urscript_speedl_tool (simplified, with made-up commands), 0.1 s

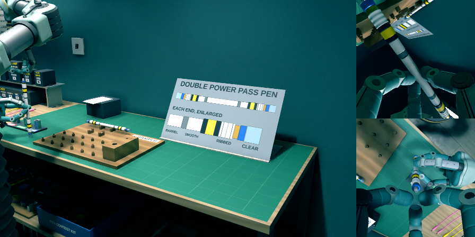R -564 200 1219, 0 100 1, -93 -1 38, 9, tips 0 -13 131, 11 6 132, -11 6 132. L -569 329 1212, 100 -1 1, -1 1 100, 5, tips 0 16 147, 5 -6 143, -6 -6 144. Base. Camera 446, 0 29 96, 100 0 0

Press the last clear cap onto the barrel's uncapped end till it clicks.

right: speedl(in_tool([0.007, 0.002, 0.047, 0.00, 0.00, 0.00]), a=5)
right: rq_move(255)
right: set_thumb([0.000, 0.000, 0.000])
right: set_index([0.000, 0.000, 0.000])
right: set_middle([0.000, 0.000, 0.000])
left: speedl(in_tool([0.000, 0.000, 0.000, 0.00, 0.00, 0.00]), a=5)
left: rq_move(255)
left: set_thumb([0.000, 0.000, 0.000])
left: set_index([0.000, 0.000, 0.000])
left: set_middle([0.000, 0.000, 0.000])
set_base([0.000, 0.000, 0.00])
